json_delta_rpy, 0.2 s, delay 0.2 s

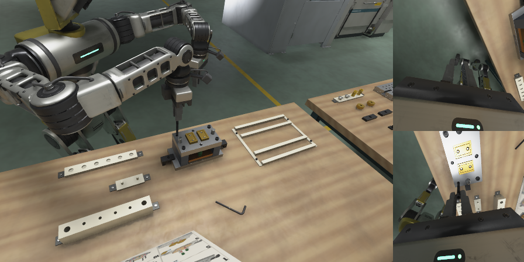R 441 6 192, 0 0 -100, 76 -65 0, 12. L 380 270 157, 0 0 -100, 6 -100 0, 19. Base. Camera 696 -438 627, -27 66 -70, 89 45 8

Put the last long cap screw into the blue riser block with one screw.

{"right": {"position": {"x": 0.1, "y": -0.2, "z": -2.3}, "grip": 0.00}}
